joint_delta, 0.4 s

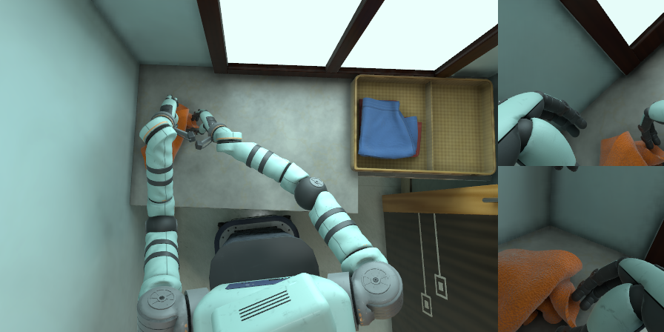R joints 62 -3 -55 45 31 -39 89, 576 173 775, 0 57 -82, 100 0 0, 30, tips 13 18 104, 18 60 105, 3 60 105. L joints 40 13 2 99 47 -114 46, 581 215 907, 0 0 -100, -100 5 0, 51, tips 12 -8 104, 17 -71 105, 4 -71 106. Torso joints 242. Base. Camera 279 29 1989, 11 -2 -99, -11 -99 0

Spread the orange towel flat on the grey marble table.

R533475446423517557515501t500501500i500500500m500500500 L501500501501501498501499t500500500i500499500m500499500 B500500500
